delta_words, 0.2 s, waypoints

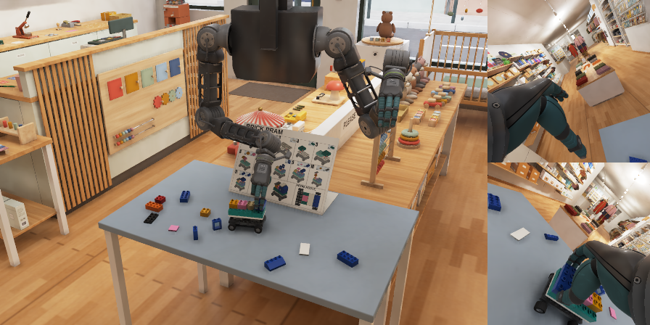R 45 854 1492, -13 99 -11, -21 -13 -97, 57, tips 16 12 124, 23 85 125, 6 84 125, -10 43 56. L 400 492 1308, -11 94 -32, 28 34 90, 96, tips 15 12 123, 21 -106 124, 4 -106 125, -13 -107 122. Base. Camera 959, -1 42 91, 100 2 0

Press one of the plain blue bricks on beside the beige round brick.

R left 2 near 1 close 15t503535492i499481498m499482496r500500500 L right 0
